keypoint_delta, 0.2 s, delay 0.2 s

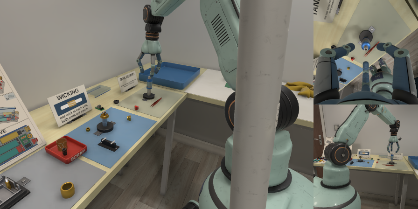R -15 271 910, -1 100 0, 95 1 -31, 60, tips 0 -38 146, 33 19 147, -32 19 147. Base. Camera 407, 3 44 90, 100 -6 0

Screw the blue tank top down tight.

R518436463501500500501499499t500500500i500500500m500500500 B500500500
